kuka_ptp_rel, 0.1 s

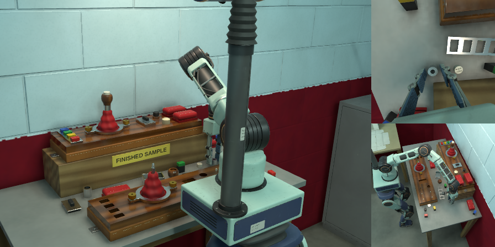R joints 7 63 -41 80 47 54 110, 530 -306 27, 0 0 -100, -18 98 0, 44. Torso joints 399. Base. Camera -784 778 751, 77 -55 -32, -57 -82 3

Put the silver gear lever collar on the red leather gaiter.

GRIP(18.2)
